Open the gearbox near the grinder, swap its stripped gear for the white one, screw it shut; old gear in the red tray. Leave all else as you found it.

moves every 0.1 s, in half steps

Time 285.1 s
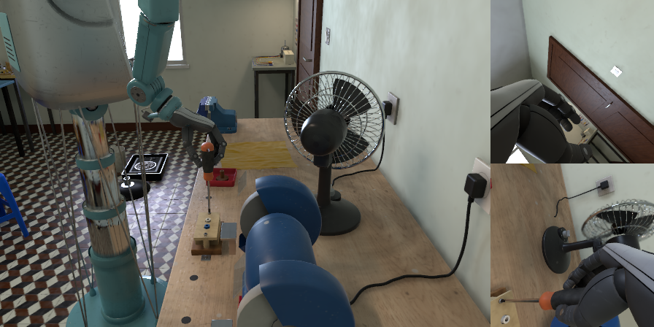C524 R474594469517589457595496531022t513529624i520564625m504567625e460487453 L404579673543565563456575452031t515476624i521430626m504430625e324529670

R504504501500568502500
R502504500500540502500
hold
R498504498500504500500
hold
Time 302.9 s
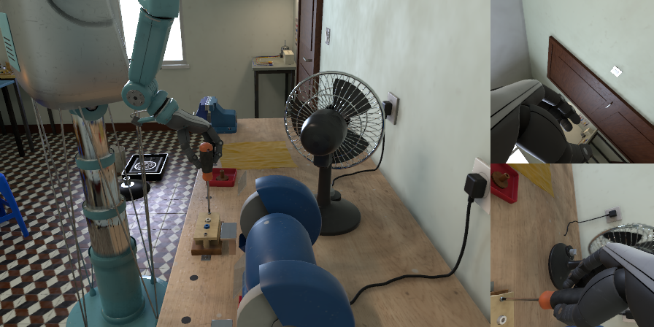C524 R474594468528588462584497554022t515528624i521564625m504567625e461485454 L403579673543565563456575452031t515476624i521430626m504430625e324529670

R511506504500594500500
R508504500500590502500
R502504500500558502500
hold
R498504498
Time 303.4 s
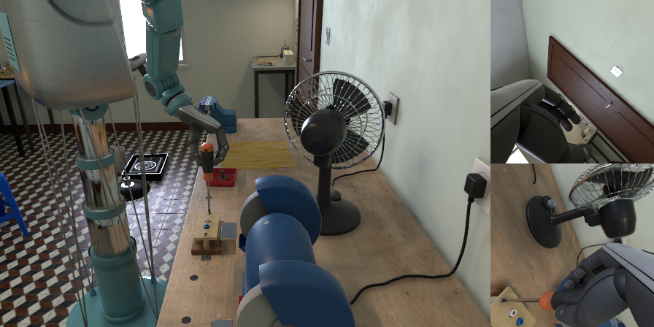C524 R475595469502588453600497499022t513528624i521563625m505567625e459491453 L404579673543565563456575452031t515476624i521430626m504430625e324529670

hold
hold
Rt510520493
hold
R500504498500510500500
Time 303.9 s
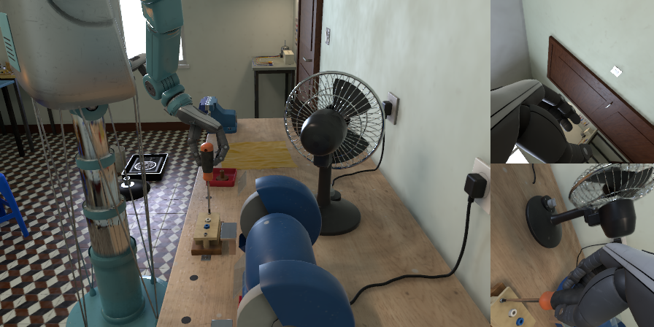C524 R475594469502588453600497499022t514528624i521563625m505567625e459491453 L404579673543565563456575452031t515476624i521430626m504430625e324529670

R504504497500540500500
R507504496502568500500
R507504494502582502500
R507504494500578502500
R504504497500548502500t511521494i499492498
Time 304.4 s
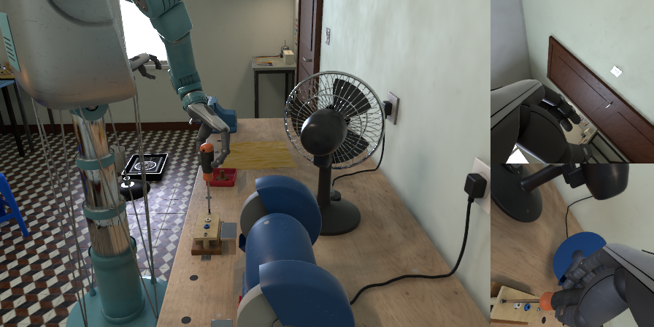C524 R476595468478589460585497447022t513528624i521563624m505567625e458498452 L404579673543565563456575452031t515476624i521430626m504430625e324529670

hold
R496504499500506500500
hold
hold
hold
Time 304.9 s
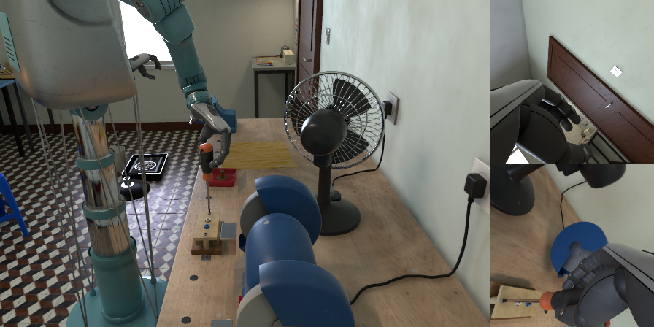C524 R476595468475589461581497441022t513528624i521563625m505567625e457499453 L404579673543565563456575452031t515476624i521430626m504430625e324529670

R496502501500484500500
R494500501500470500500
R494494499500478502500
R498488498t510520493i499490497
R502478500
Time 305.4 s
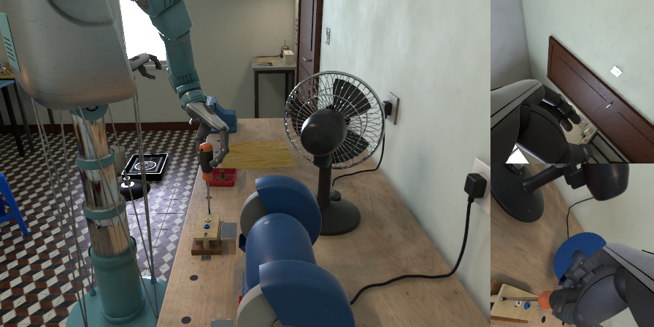C524 R475594468480589459589498454022t518529624i521565625m505567625e458496453 L404579673543565563456575452031t515476624i521430626m504430625e324529670

R502470500t506520493
R500474502t496518494i499487496m500495498
Rt491517495
hold
hold
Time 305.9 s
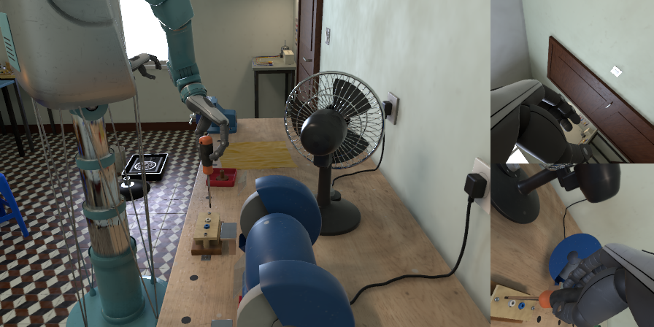C524 R476590468480589458589498454021t517529624i521565625m504567625e459491453 L404579673543565563456575452031t515476624i521430626m504430625e324529670

hold
R498500502t501518494i500488496m500493498
hold
hold
hold
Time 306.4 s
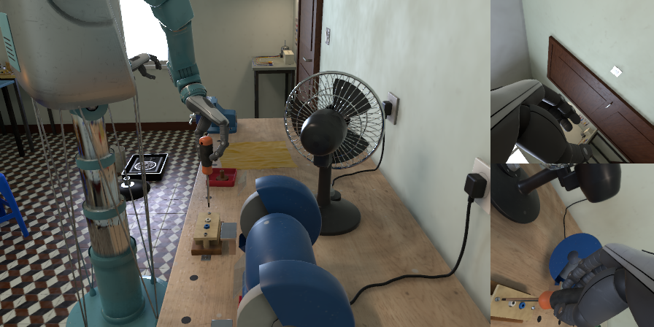C524 R475590468480589458589498454021t516529624i522564625m504567625e459492453 L404579673543565563456575452031t515476624i521430626m504430625e324529670

Rt503518494
hold
hold
hold
hold
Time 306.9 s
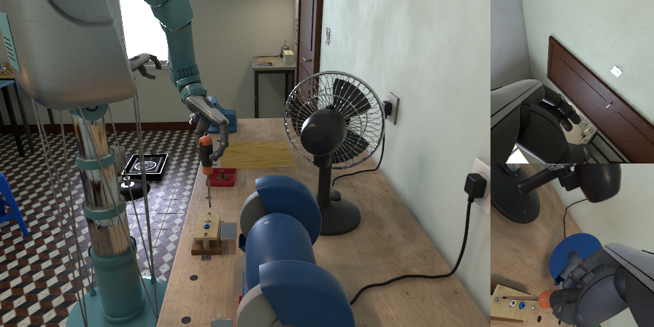C524 R475590468480589458589498454021t518529624i522564625m504566625e459492453 L404579673543565563456575452031t515476624i521430626m504430625e324529670

hold
hold
hold
hold
hold
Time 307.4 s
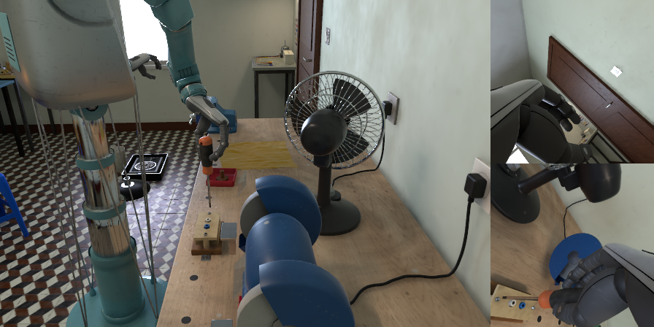C524 R475590468480589458589498454021t518529624i522564625m504566625e459492453 L404579673543565563456575452031t515476624i521430626m504430625e324529670

R500498500
Rt503518494i498488496
hold
hold
hold
